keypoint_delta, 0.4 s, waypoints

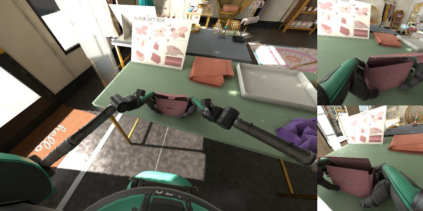R 107 455 319, -70 70 12, 16 -1 99, 52, tips 15 1 124, 15 92 126, 6 44 74, -10 40 65, -21 39 59. L 3 447 336, 69 71 -11, -16 -1 -99, 39, tips 15 -10 124, 14 -82 125, 7 -46 63, -10 -43 56, -22 -42 51. Base. Camera 1270, -1 80 61, 100 2 0

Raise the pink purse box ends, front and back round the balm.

R499500500499500496501500505t500500500i500500500m500500500r500500500l500500501 L501500499502500516497499486t501475496i502523496m500500499r500500500l500500500 B500499501
